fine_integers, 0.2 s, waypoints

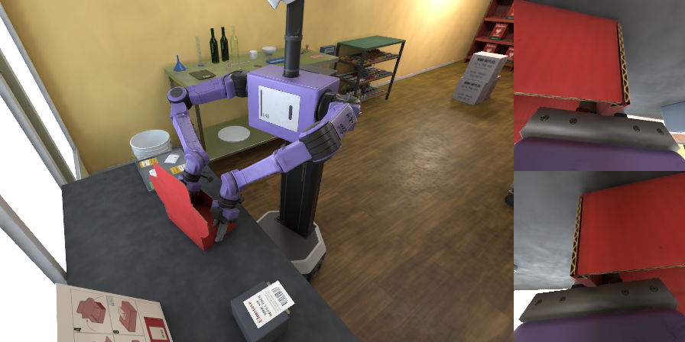R 550 -163 26, 50 -7 -86, 5 100 -5, 15. L 563 65 26, 51 2 -86, 4 100 5, 15. Base. Camera 908 563 763, -60 -52 -61, -65 76 -2
55021,-16280,2561,532,26151,-877,1517,56274,6479,2612,696,26089,521,1505,0,0,0

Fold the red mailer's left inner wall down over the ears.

55231,-16533,2341,477,26026,-1034,1318,56427,6580,2390,736,26001,716,1279,-1,0,0
